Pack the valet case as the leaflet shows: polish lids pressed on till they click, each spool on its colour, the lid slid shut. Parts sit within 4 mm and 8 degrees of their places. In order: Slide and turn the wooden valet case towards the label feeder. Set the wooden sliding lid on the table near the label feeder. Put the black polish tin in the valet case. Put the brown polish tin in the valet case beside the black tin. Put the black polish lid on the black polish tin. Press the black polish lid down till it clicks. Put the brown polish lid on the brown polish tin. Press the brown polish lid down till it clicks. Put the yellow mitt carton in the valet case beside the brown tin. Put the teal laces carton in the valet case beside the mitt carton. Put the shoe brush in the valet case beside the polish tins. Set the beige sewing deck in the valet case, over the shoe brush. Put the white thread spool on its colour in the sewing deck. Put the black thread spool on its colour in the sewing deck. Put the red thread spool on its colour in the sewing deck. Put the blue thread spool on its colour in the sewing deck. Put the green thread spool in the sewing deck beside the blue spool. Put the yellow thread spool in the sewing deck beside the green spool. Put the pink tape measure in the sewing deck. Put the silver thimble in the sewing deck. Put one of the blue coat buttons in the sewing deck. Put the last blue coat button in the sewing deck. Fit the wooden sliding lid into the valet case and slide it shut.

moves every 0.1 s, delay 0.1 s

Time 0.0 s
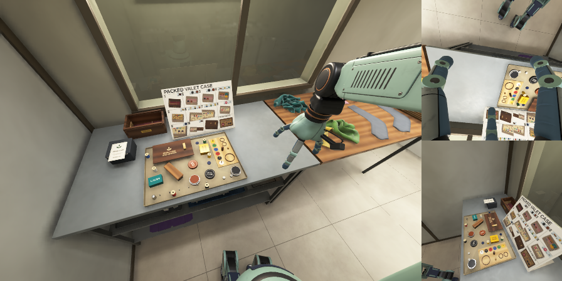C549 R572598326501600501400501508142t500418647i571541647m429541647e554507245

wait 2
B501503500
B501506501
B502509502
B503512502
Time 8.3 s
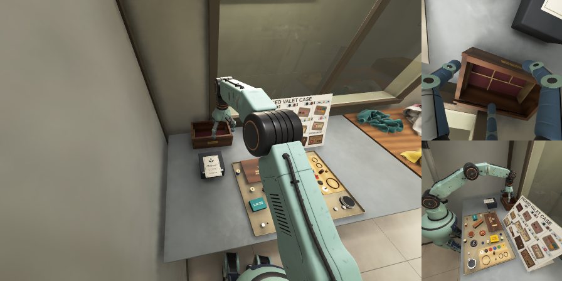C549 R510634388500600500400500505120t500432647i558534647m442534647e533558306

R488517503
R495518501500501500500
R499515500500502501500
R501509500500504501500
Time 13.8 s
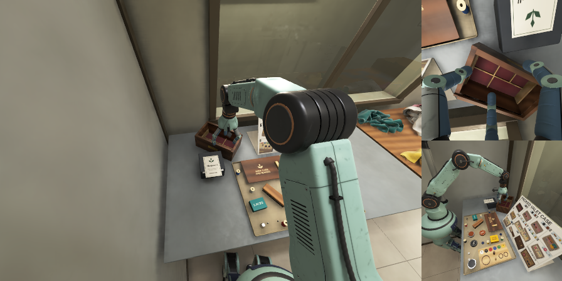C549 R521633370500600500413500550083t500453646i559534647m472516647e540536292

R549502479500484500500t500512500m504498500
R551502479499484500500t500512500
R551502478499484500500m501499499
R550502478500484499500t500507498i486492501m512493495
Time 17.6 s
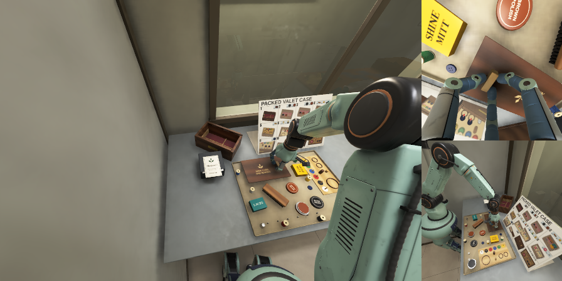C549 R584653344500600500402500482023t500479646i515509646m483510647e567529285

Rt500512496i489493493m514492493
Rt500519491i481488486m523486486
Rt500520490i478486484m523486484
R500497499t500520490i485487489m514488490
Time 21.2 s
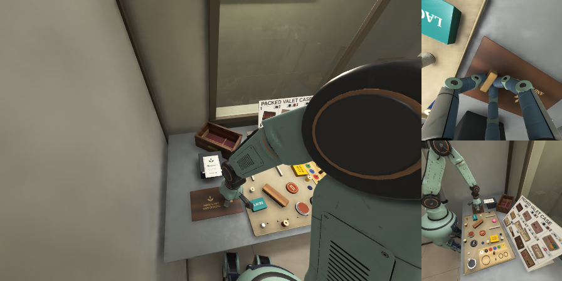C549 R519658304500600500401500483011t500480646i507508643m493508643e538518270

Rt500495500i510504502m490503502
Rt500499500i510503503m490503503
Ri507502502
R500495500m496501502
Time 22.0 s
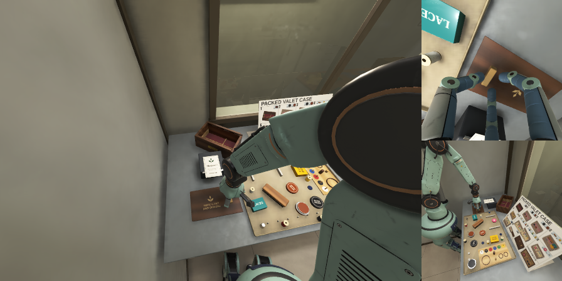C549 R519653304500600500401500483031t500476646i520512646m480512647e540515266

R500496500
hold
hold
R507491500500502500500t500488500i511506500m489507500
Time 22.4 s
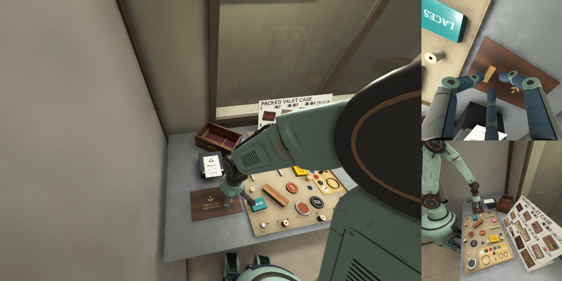C549 R519651304500600500401500483031t500476646i520512646m479511647e541514264

R517482499500504500500t500484500i514508500m486509500
R533486498500508500500
R547495498500511500500t500493500
R553500498500512500500
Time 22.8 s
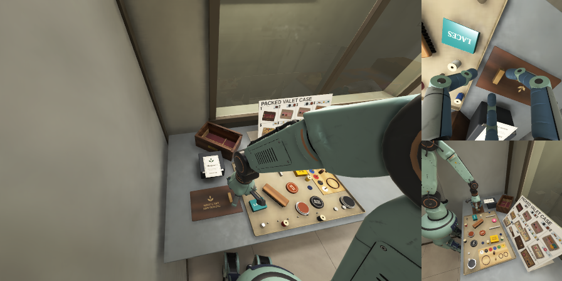C549 R530646303499600500400499492061t500462646i533519647m467519647e545511259

R554501499500512499500
R554500498500513499500
R554500498500513499500
R555500498500513499500
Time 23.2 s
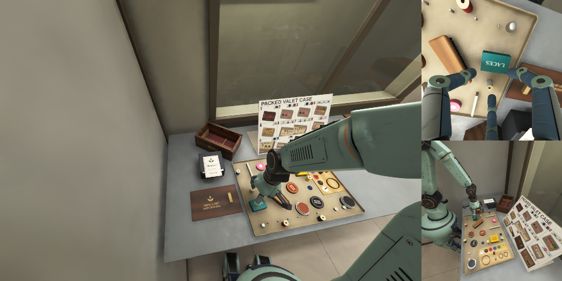C549 R553646303499600500401499511064t500460646i534520647m466520647e552510256

R555501498500512499500
R554501498500512498500
R555500499500513498500
R554500498500513499500
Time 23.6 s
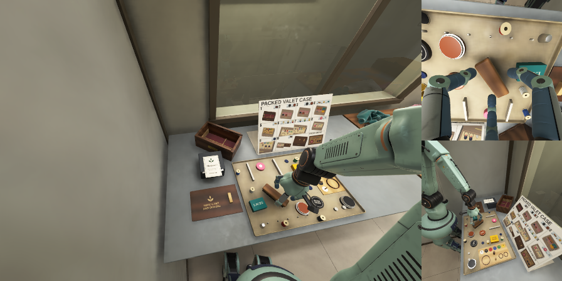C549 R577646302499600500404499529064t500460646i534520647m466520647e559511257

R555501498500512499500
R555501499500512499500
R554500498500513499500
R554500498499513499500
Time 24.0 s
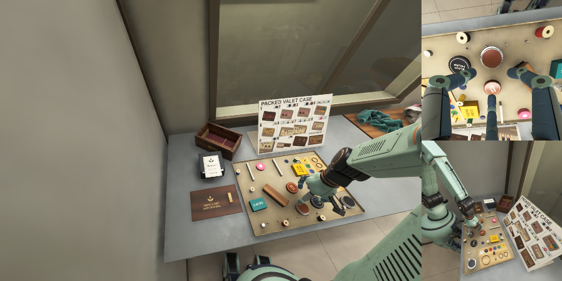C549 R601646301499600501412499547064t500460646i534520647m465520647e568513260

R555501498499512499500
R555501499500512499500
R555500499500513499500
R553500498500513499500
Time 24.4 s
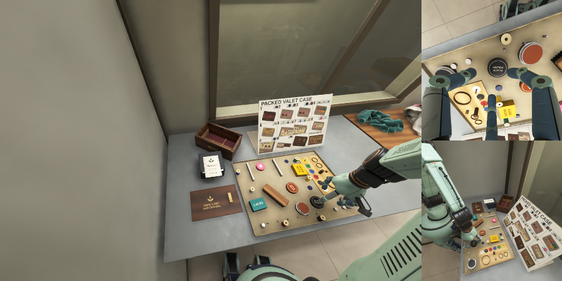C549 R625646300499600500422499563064t500460646i534520647m465520647e579518263

R552501498500512499500
R546502498500510499500
R538504499500508499500
R524508499500506499500
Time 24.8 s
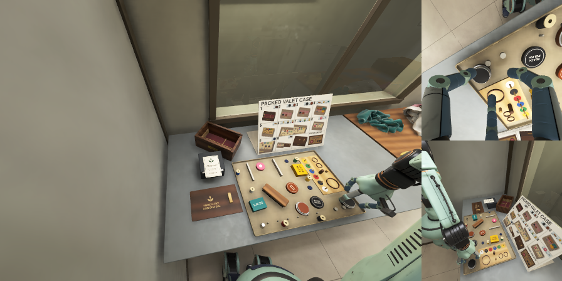C549 R646646300499600500434499575064t500460646i534520647m465520647e592524265

R511511500
R503508500500501499500
R500503500
hold
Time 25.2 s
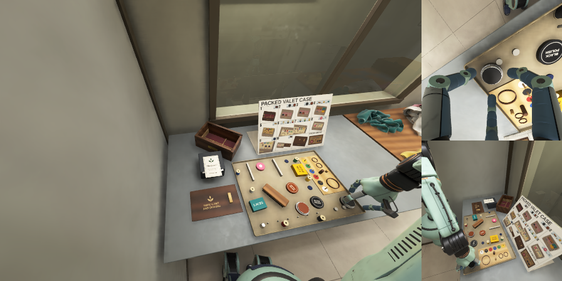C549 R651650299499600500437500578064t500460646i534520647m465520647e597528266

hold
hold
R500511501
R500521502500499500500
R501521502
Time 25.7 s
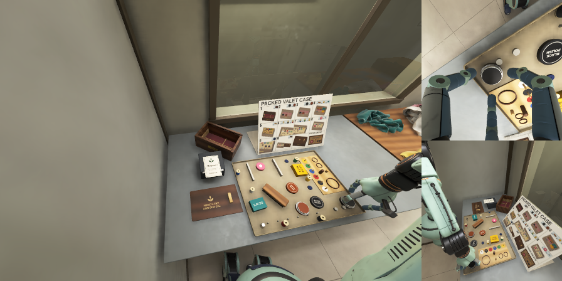C549 R651652300500600500437500578064t500460646i534520647m465520647e598529267

R501515501
R500508500
hold
hold
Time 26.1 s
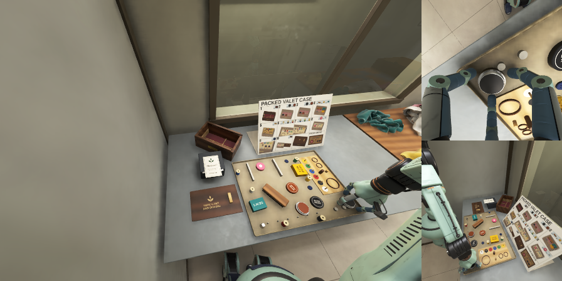C549 R651659300500600500437500577064t500460646i534520647m465520647e601533269

hold
Rt500505500i496497500m505497500
hold
Ri496497500
Rt500504500i496497500m505497500
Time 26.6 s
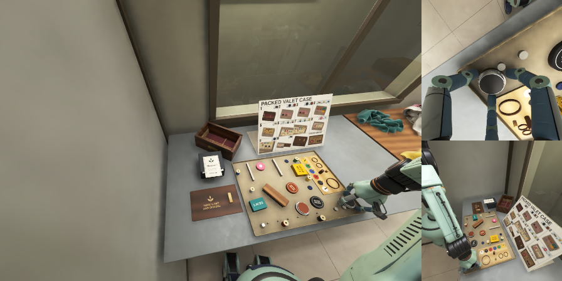C549 R651659300500600500437500577056t500465646i531518647m469518647e601533269

Rt500504500i496498500m505497500
Rt500504500i496498500m505497500
Rt500500501i499500500m501499499
Rt500503499i495497498m505497498
Rt500507498i491495497m510494496
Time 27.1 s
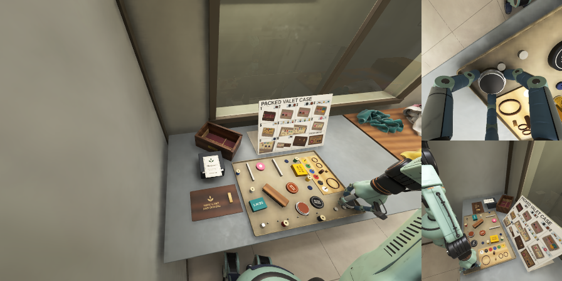C549 R651658300500600500437500577050t500467647i529516647m472516647e601533269

Rt500508497i490494496m511494496
R499493500
R499480500i491495497
R492470504500503500500
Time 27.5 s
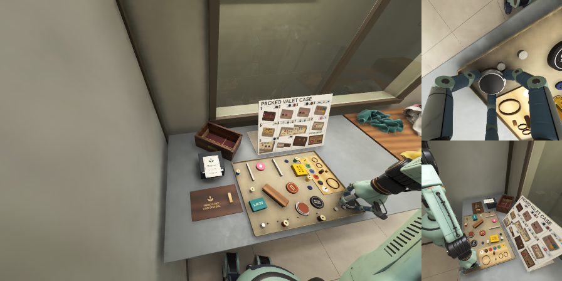C549 R651657300500600500437500577047t500468646i528516646m473516646e600532268

R480467512499508501500
R468474518499512502500
R459485523499515503500
R455494525499516504500
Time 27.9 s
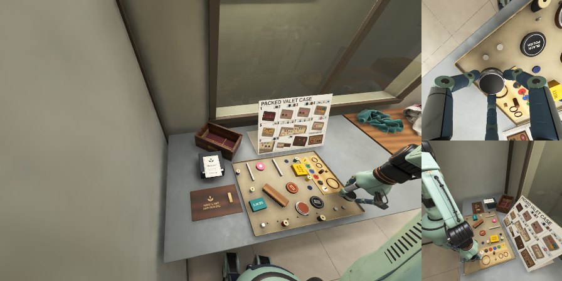C549 R643645305499600500446500584047t500468646i528516646m473516646e591525266

R454496526498517504500
R454496526498517504500
R454496526498517504500
R453496526498517503500
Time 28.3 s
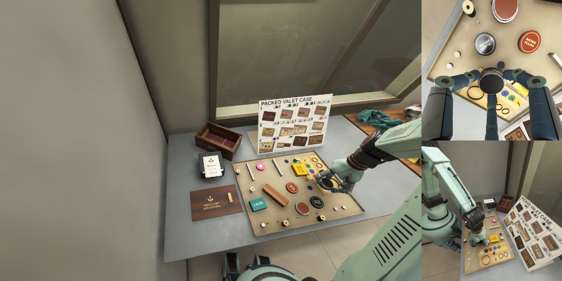C549 R623642316494600498469500595047t500468646i528516646m473516646e582522269

R454496525498517503500
R455496525498517504500
R455497526498517504500
R455497526498517503500
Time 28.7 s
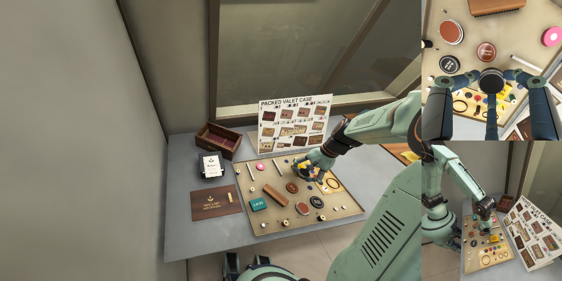C549 R602640327489599497495502600047t500468646i528516646m473516646e574522272

R454496526497517503500
R454496525497517504500
R455496525497517504500
R455496526497517503500
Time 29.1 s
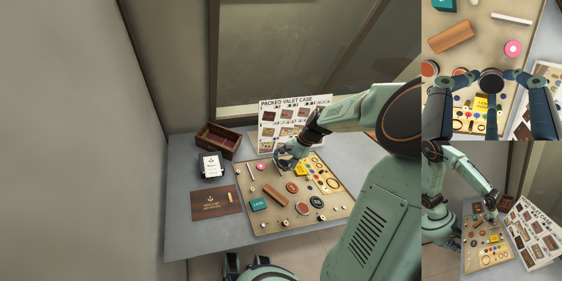C549 R581639338484599496521507598047t500468646i528516646m473516646e568523277

R455496526497516503500
R454496526496517503500
R454497526496517503500
R454497526496517503500
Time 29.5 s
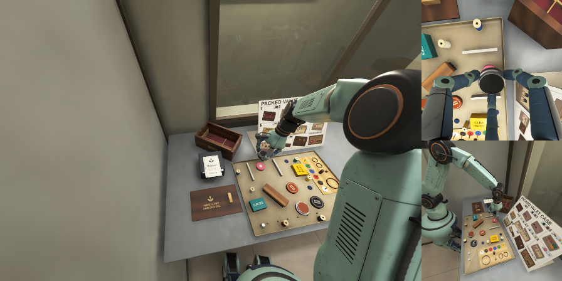C549 R561637349480598495545513589047t500468646i528516646m473516646e561526282

R454496525496517503500
R455496525496516503500m509494497
R455496526495516503500
R455497526495516503500
